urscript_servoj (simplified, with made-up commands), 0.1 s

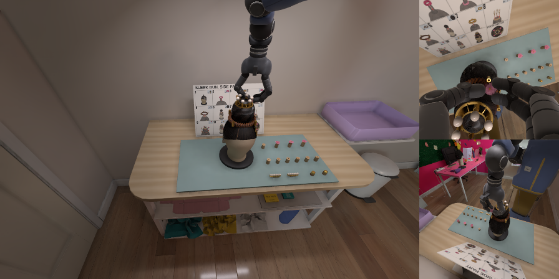R joints 131 13 -127 93 -64 37 -100, 810 -34 314, 2 -4 -100, -10 -99 4, 10, tips 0 -18 159, 15 14 160, -15 16 160. Torso joints 584. Base. Camera 139 14 657, 73 15 -66, 20 -98 0
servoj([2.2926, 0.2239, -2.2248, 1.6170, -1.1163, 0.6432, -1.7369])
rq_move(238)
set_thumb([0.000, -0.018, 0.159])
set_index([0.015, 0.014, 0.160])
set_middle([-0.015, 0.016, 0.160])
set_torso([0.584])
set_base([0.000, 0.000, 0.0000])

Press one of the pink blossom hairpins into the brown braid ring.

servoj([2.2833, 0.2416, -2.2164, 1.6306, -1.1013, 0.6266, -1.7259])
rq_move(255)
set_thumb([0.000, -0.012, 0.155])
set_index([0.015, 0.010, 0.159])
set_middle([-0.015, 0.011, 0.158])
